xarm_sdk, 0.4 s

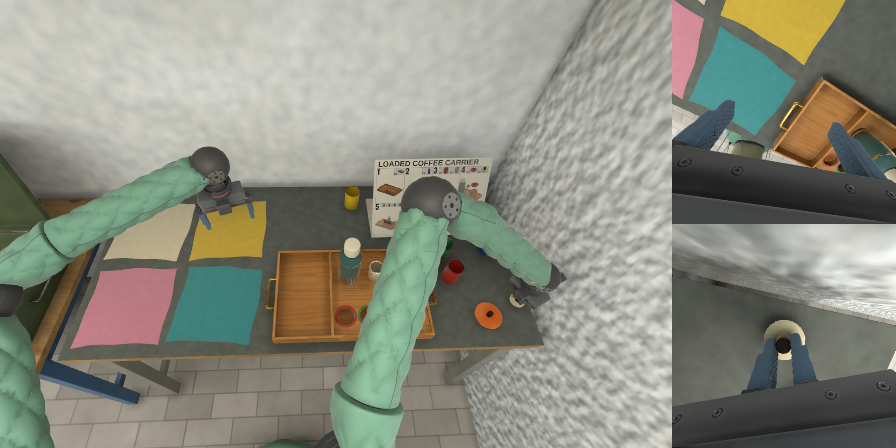R 319 -972 857, 3 -21 -98, -99 -13 0, 16. L 737 -146 1127, 0 0 -100, 0 -100 0, 110. Base. Camera 120 -213 1902, 53 -22 -82, -34 -94 3
right.set_servo_cartesian([318.9, -971.9, 856.8, -179.9, -12.0, -82.7])
right.set_gripper_position(125)
left.set_servo_cartesian([737.4, -146.2, 1126.5, -179.8, 0.1, 0.0])
left.set_gripper_position(850)
base.move(0.0, 0.0, 0.0)

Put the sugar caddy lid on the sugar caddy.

right.set_servo_cartesian([324.8, -951.4, 907.5, -179.9, -12.0, -81.7])
right.set_gripper_position(0)
left.set_servo_cartesian([737.2, -145.5, 1126.8, -179.9, 0.1, 0.0])
